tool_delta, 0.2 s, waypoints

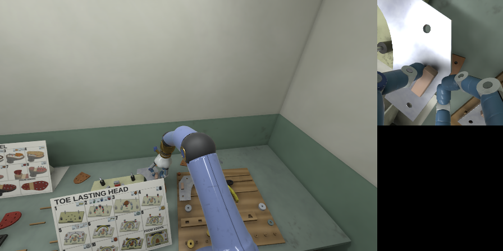R -161 695 548, -29 96 -6, 94 29 16, 17, tips 0 -29 146, 4 8 140, -5 9 141. Base. Camera 807, 0 56 83, 100 0 0

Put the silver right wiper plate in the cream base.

R506451514502501499499t500532483i477480477m524480475 B500500500
